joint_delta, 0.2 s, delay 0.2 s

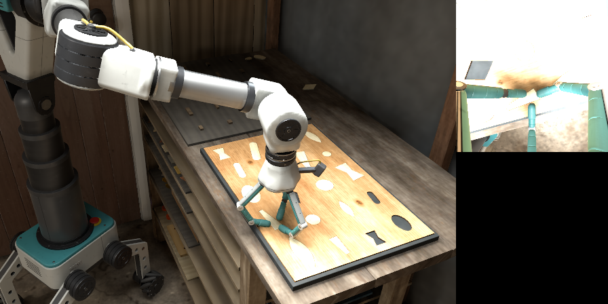R joints 86 127 -103 86 97 -71 126, 22 -834 -2, 4 1 -100, -98 -18 -4, 22, tips 0 -18 167, 15 8 167, -16 9 167. Torso joints 337. Base. Camera -651 -1197 716, 67 49 -56, 59 -81 0

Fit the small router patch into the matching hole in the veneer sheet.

R499500503500500498500503t500499501i502501501m499500500 B500500500
